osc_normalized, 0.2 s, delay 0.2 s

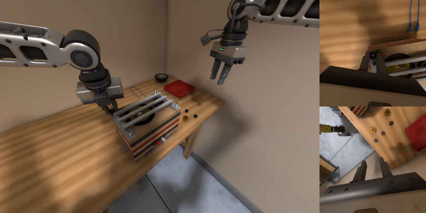R 520 -228 1115, 0 0 -100, 97 23 0, 37. L 413 173 1046, 22 7 -97, 32 -95 0, 19. Base. Head 0 40. Camera 125 0 1303, 77 0 -64, 0 -100 0

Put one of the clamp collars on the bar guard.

[0.000, 0.000, 0.000, 0.000, 0.000, 0.000, 0.33, 0.000, 0.000, -0.002, 0.000, 0.000, 0.000, 0.38, 0.000, 0.000, 0.000, 0.000, 0.000]
